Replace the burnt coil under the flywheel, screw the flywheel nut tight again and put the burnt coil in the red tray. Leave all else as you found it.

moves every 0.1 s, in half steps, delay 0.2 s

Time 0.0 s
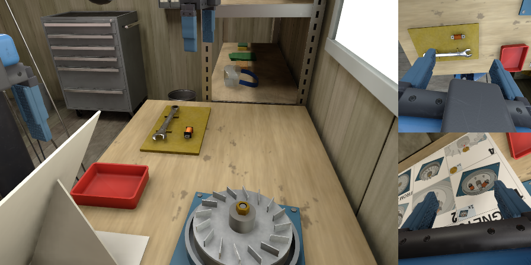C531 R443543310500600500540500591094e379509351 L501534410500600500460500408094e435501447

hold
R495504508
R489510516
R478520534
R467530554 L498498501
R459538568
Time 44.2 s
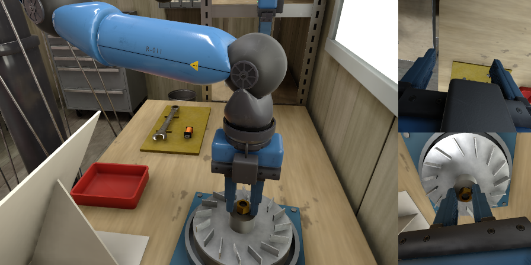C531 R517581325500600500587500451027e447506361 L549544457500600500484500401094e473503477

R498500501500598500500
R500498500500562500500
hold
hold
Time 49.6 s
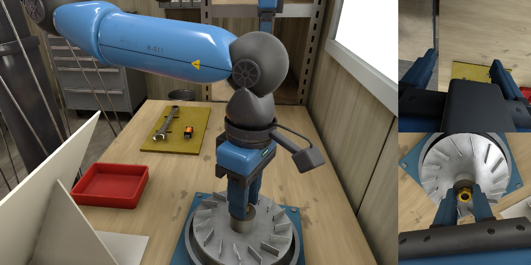C531 R517580325500600500433500426027e447506361 L549544457500600500484500401094e473503477

R498498501500608500500
R498500501500608500500
R500500500500610500500
R500500500500610500500
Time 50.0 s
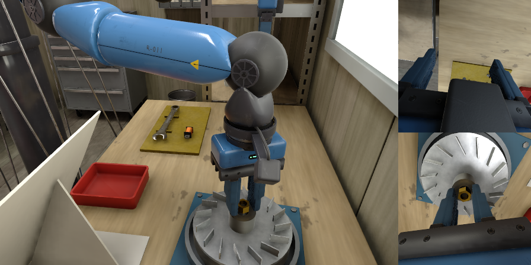C531 R517580325500600500400500495027e447506361 L549544457500600500484500401094e473503477

R500500500500610500500
R500500500500610500500
R500498500500610500500
R500498500500610500500
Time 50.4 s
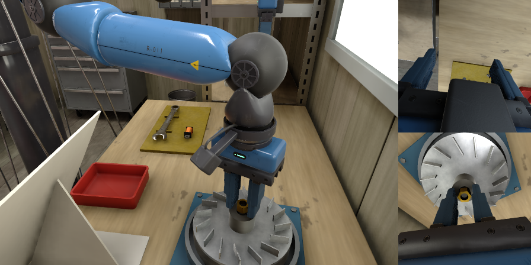C531 R517580325500600500430500572027e447506361 L549544457500600500484500401094e473503477

R500500500500608500500
R500500500500608500500
R498498501500610500500
R498498501500610500500
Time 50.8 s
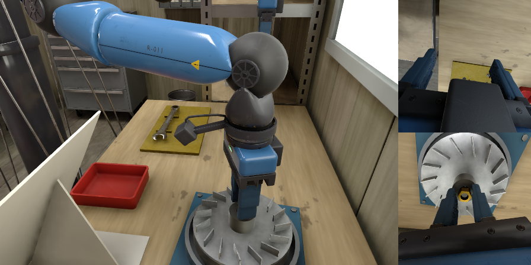C531 R517580325500600500506500600027e447506361 L549544457500600500484500401094e473503477

R500500500500610500500
R500500500500610500500
R500500500500610500500
R498500501500610500500
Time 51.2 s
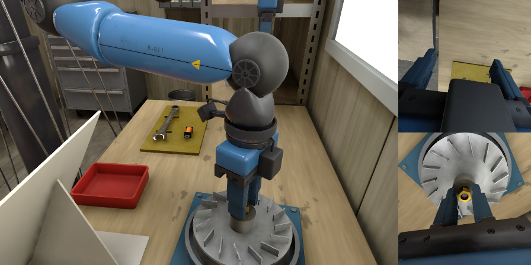C531 R517580325500600500578500562027e448506361 L549544457500600500484500401094e473503477

R500498500499608498500
R500498500499584498500
R498500501500540500500
hold
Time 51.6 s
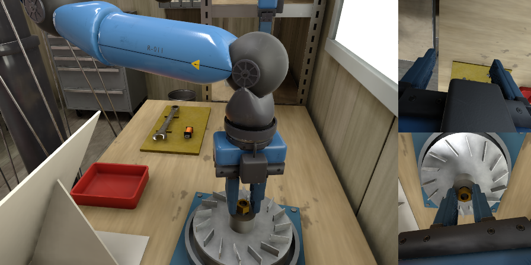C531 R517580325500600500599500488027e447506361 L549544457500600500484500401094e473503477

hold
R500498500500500500473
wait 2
R501500502
hold
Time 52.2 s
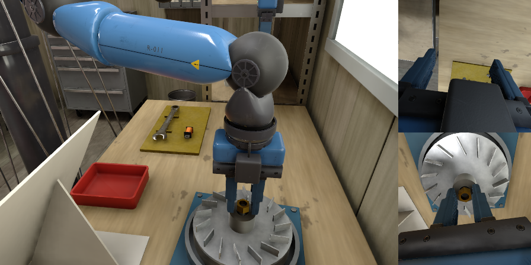C531 R517580325500600500599500486027e447506361 L549544457500600500484500401094e473503477

hold
hold
hold
R500500500500476500500
R500500500502434499500
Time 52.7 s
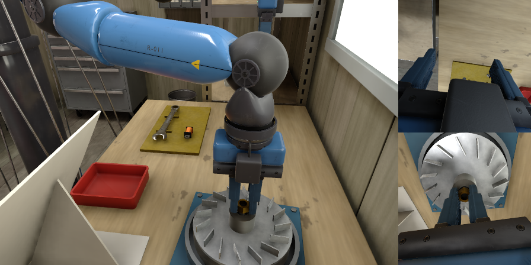C531 R517580325500600500599500486018e447506361 L549544457500600500484500401094e473503477

R500500500502408499500
R500500500500400500500
R500500500500398500500
R500500500500396500500
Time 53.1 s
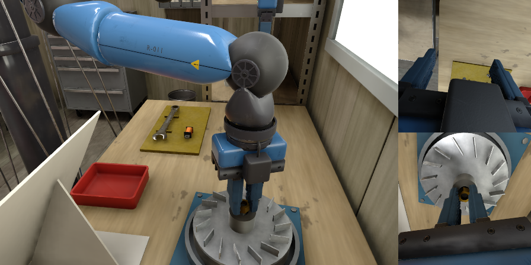C531 R517580325500600500589500546018e447506361 L549544457500600500484500401094e473503477

R500500500500396500500
R500500500500398500500
R500500500500398500500
R500500500500398500500
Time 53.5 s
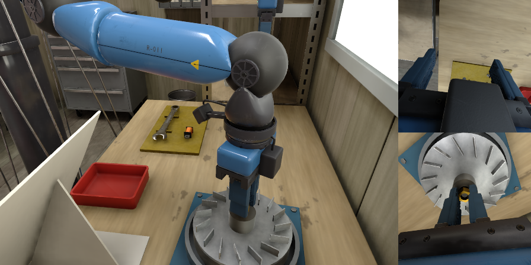C531 R517580325500600500539500592018e447506361 L549544457500600500484500401094e473503477

R501500502500398500500
R501500502500396500500
R501500502500396500500
R500500500500398500500
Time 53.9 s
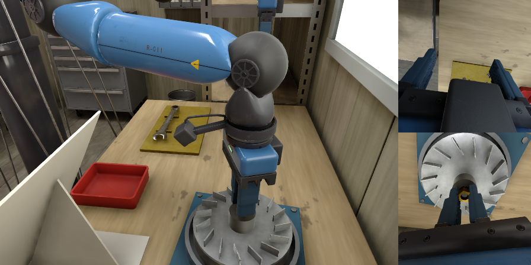C531 R517580325500600500463500593018e447506361 L549544457500600500484500401094e473503477

R500500500500398500500
R500500500500398500500
R501500502500398500500
R501500502500398500500
